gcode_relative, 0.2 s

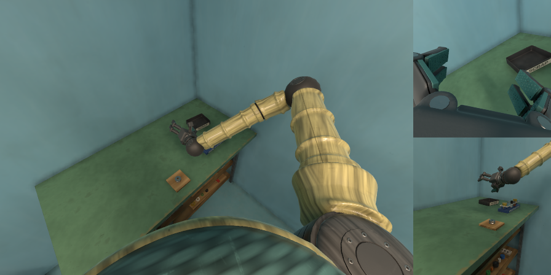R 820 -154 195, 96 4 -26, -13 -80 -58, 112. Base. Camera 124 -31 845, 63 -26 -73, -37 -93 0

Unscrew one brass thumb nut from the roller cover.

G91 G1 X1.7 Y-28.3 Z-12.6 A3.4 B6.3 C-9.2 S112.0
